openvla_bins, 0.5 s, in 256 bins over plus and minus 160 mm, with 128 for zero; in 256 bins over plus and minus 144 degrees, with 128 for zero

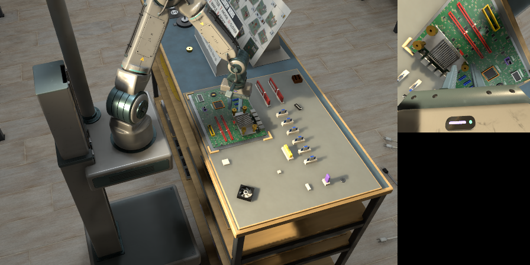R 141 -100 1638, 1 66 75, -96 -21 20, 29. Base. Camera 1257, -1 -66 -75

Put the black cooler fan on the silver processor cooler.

134 202 54 128 110 107 66 128 128 128
